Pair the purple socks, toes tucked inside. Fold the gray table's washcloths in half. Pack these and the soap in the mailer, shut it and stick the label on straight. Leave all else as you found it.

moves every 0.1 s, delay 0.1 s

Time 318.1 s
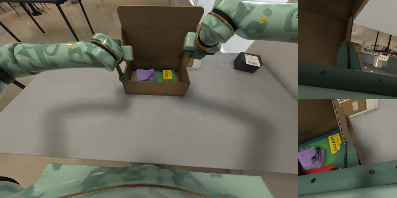C556 R543565349506578563599503486002e604515283 L467564353500551586400503498003e397537296 E503556

R500509493506499499500 L499511493506501499500
R500508494505499499500 L499510494506501499500
R499507495504499499500 L499508495504501500500
R499504497502499500500 L500505497502500500500
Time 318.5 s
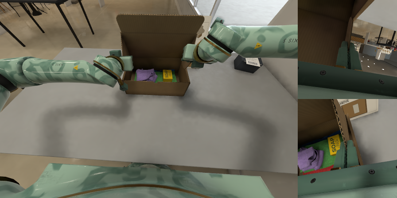C556 R543569346506570571599504488002e607518282 L467568350501541591400503500003e395543294 E503556

hold
hold
R499500500499500500500
hold
hold
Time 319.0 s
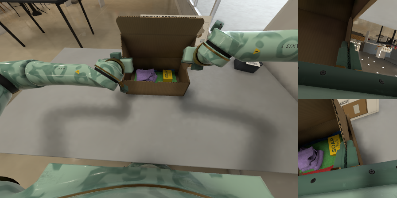C556 R543569346506569572599504488002e607519282 L467569350501540592400503499002e395544294 E503556

R501500499499498499526 L500502499498501500500
L500502499497501499500
R501499499499498498500
R502499500499498498500
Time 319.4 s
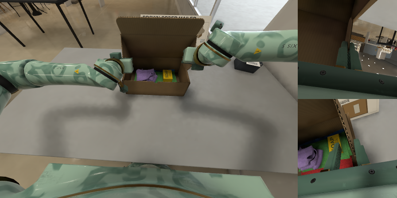C556 R543569345505569572599503490028e607519281 L467569350501541591400504500003e395544294 E503556

R502498498
R500496496
R498493493500501501500 L500501500499500500500
R497490489500502502500 L500500500500500500500
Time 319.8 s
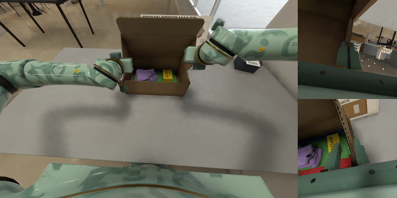C556 R543568344505570571600501491028e608518281 L467569350501541591400504500003e395544294 E503556

R498487485500501501500 L499500500500501500500
R500484484500498499500 L499501500499501500500
R503484485498496497500
R506486486495494495503
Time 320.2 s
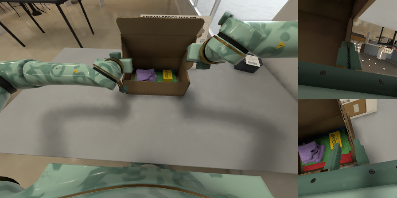C556 R543562338504570571600502492028e609515279 L467569350502541591400503501003e394544293 E503556

R512488486493493494500
R518488486493492494505 L500502500500501500500
R521488487492490493500
R522488488491490492500e515492478 L500502500
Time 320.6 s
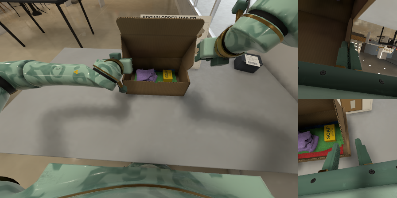C556 R549557332503576565600492504033e614512272 L467570350502540592400503501003e394544293 E503556

R517488491491490492500e508490484 L500502499500500500500
R511488494491489492505e504491490 L500502499501501500500
R505487497492487492500e500491495 L500502499502501499500
R501486498493486493503e497490498 L500503499503500499500
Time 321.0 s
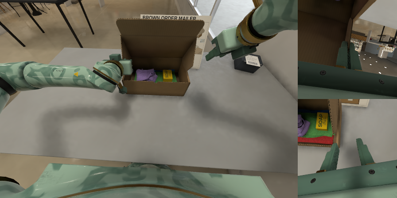C556 R556551328502584554596482523038e619508265 L467570349503539592400502502003e394545293 E503556

R500487499494486493500 L500504498503500499500
R500487500494486493503 L500504498504501500500
R499487500493485492500 L499505498504501500500
R499486500494485492503 L500506497503501499500
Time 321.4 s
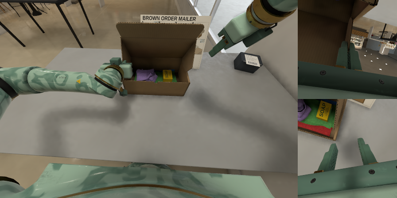C556 R556545328500589546586476546044e617504264 L466572349503533594400502502003e393547292 E503556

R500487500494485493500 L500507497503500499500
R501489500493485493503 L500507497503500499500e501503500
R500490500493485492500 L500508497503501500500e499503499
R499490501494485493500 L499508497503501500500
